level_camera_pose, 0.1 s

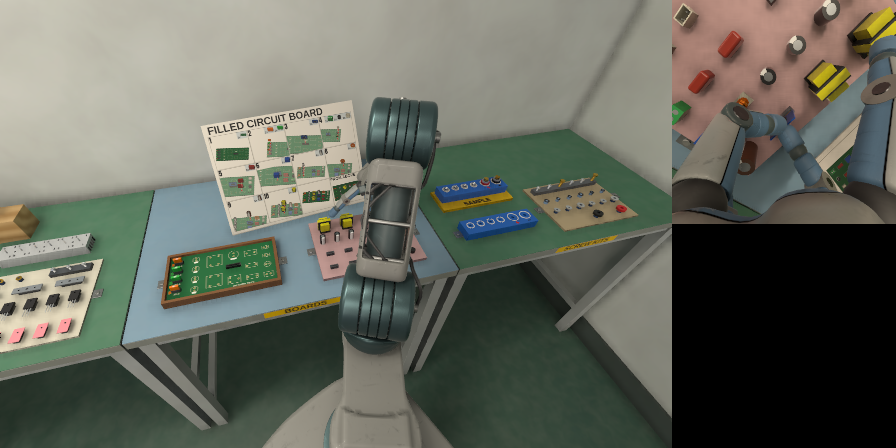R 97 629 669, -12 99 -3, -25 0 97, 0, tips 0 -9 153, 111 0 148, 0 4 152, -112 0 148. Base. Head -37 45. Camera 1436, 0 71 70, 100 0 0
R524657417488599497475500597000t500500500i500500500m500500500r500500500 B500500500 E500500

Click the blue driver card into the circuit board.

Rt500525481i493500505m500465466r507500505 E501500
